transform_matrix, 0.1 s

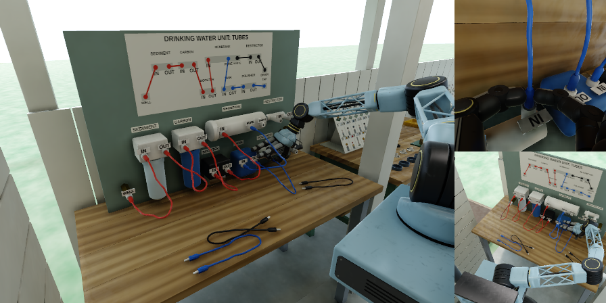R 766 -287 80, 28 43 -86, 12 87 48, 8, tips 0 -17 156, 30 127 155, 0 14 159, -30 125 157. Base. Camera 8 627 636, 71 -58 -39, -64 -76 -3
matrix: -0.952 0.118 0.283 0.766 0.235 0.872 0.430 -0.287 -0.196 0.476 -0.858 0.080; gripper: 0.008; thumb: 0.000 -0.017 0.156; index: 0.030 0.127 0.155; middle: 0.000 0.014 0.159; ring: -0.030 0.125 0.157
base: 0.000 0.000 0.000

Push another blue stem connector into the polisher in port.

matrix: -0.951 0.119 0.285 0.772 0.238 0.871 0.431 -0.287 -0.197 0.477 -0.856 0.078; gripper: 0.000; thumb: 0.000 -0.002 0.148; index: 0.030 0.129 0.152; middle: 0.000 -0.011 0.144; ring: -0.030 0.127 0.155
